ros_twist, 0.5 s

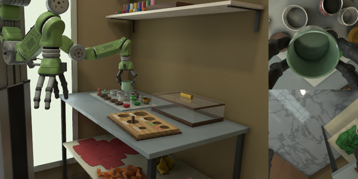R 323 -373 209, 0 0 -100, 0 100 0, 126, tips 18 -74 147, 18 74 147, -18 74 147, -18 -74 147. L 438 454 143, 7 12 -99, 100 -5 6, 64, tips 19 40 147, 18 -40 146, -18 -40 146, -18 39 147. Base. Camera 737 -1198 429, -15 97 -19, 99 16 3

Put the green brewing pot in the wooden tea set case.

right_twist: {linear: {x: 0.000, y: -0.001, z: 0.000}, angular: {x: 0.00, y: 0.00, z: 0.00}}
right_gripper: {position: 0.126}
right_thumb: {thumb_x: 0.000, thumb_y: 0.000, thumb_z: 0.000}
right_index: {index_x: 0.000, index_y: 0.000, index_z: 0.000}
right_middle: {middle_x: 0.000, middle_y: 0.000, middle_z: 0.000}
right_ring: {ring_x: 0.000, ring_y: 0.000, ring_z: 0.000}
left_twist: {linear: {x: 0.099, y: -0.215, z: -0.013}, angular: {x: 0.00, y: -0.01, z: 0.06}}
left_gripper: {position: 0.049}
left_thumb: {thumb_x: 0.000, thumb_y: 0.000, thumb_z: 0.000}
left_index: {index_x: 0.000, index_y: 0.000, index_z: 0.000}
left_middle: {middle_x: 0.000, middle_y: 0.000, middle_z: 0.000}
left_ring: {ring_x: 0.000, ring_y: 0.000, ring_z: 0.000}
cmd_vel: {linear: {x: 0.000, y: 0.000}, angular: {z: 0.000}}
